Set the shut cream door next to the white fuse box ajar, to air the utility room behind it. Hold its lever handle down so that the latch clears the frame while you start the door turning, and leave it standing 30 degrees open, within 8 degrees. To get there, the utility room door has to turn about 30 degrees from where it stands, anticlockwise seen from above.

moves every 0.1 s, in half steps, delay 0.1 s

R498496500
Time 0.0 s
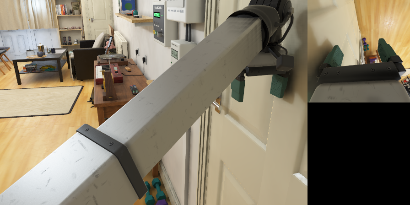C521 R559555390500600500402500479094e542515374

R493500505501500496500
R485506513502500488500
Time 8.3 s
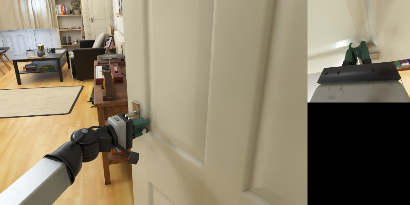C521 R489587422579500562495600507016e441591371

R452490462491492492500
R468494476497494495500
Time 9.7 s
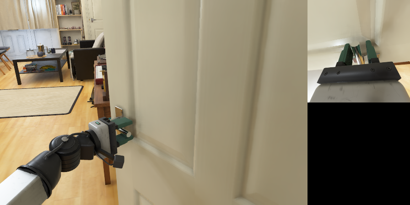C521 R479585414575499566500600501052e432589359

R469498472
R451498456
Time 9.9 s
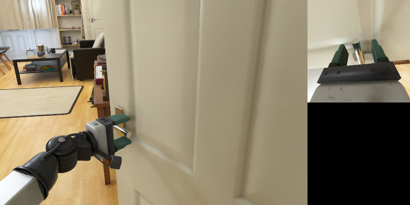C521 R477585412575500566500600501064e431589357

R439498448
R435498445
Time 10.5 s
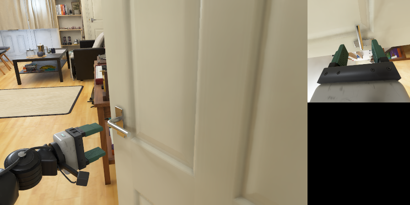C521 R461585397575499566500600501064e416590342

hold
hold
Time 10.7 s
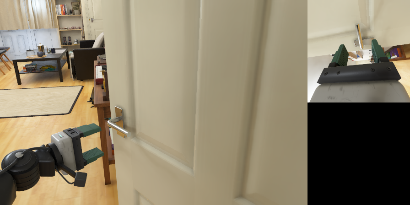C521 R460585397575499566500600501064e415590341

hold
hold
R498500502
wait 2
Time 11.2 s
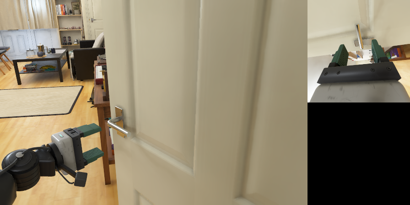C521 R460585397575499566500600501064e415590342

hold
hold
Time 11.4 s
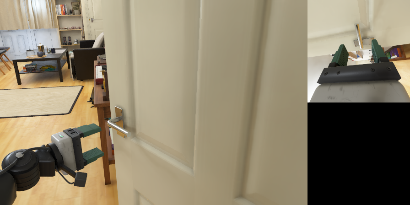C521 R460585397575499566500600501064e415590342

hold
hold
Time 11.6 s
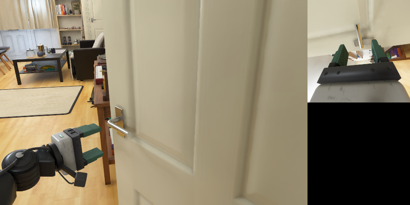C521 R460585397575499566500600501064e415590342

hold
hold
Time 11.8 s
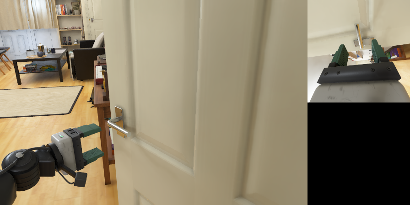C521 R460585397575499566500600501064e415590342

hold
hold
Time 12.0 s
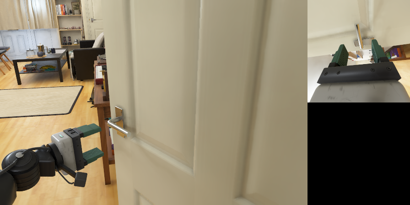C521 R460585397575499566500600501064e415590342

done
